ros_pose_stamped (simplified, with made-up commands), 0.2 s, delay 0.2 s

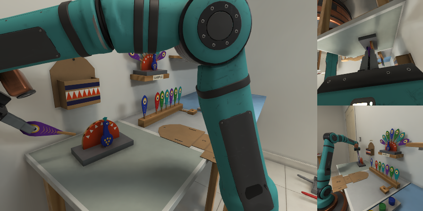R 621 327 945, -10 -68 -73, 99 -15 0, 3. Camera 98 458 1150, 55 -78 -29, -81 -59 4
pose: {position: {x: 0.6206, y: 0.3266, z: 0.9449}, orientation: {x: 0.705, y: 0.607, z: -0.279, w: 0.239}}
gripper: {position: 0.0025}

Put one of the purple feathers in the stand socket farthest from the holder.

pose: {position: {x: 0.6187, y: 0.3134, z: 0.9375}, orientation: {x: 0.705, y: 0.607, z: -0.280, w: 0.238}}
gripper: {position: 0.0000}
